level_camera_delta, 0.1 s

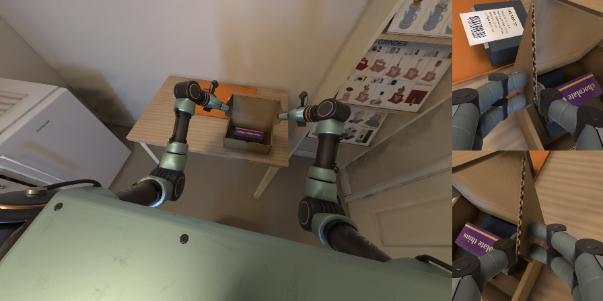R 250 500 495, -34 70 62, 94 21 28, 0, tips 0 -8 146, 12 8 147, -12 8 146. L -2 500 549, 56 70 44, 75 -20 -63, 0, tips 0 8 145, 12 -8 146, -12 -8 146. Base. Head 12 58. Camera 685, 0 85 53, 100 0 0

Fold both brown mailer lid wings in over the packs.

R485503500501515507500t500510494i500492497m500492497 L513502495498483492501t500491496i500507497m500507497 B500500500
